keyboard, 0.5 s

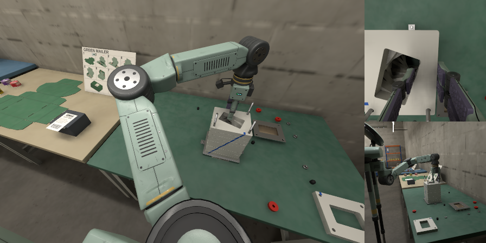R 210 378 427, 1 100 0, 28 0 96, 37. Base. Camera 571, 0 71 70, 100 0 0

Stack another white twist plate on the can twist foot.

> f1 e1 z15
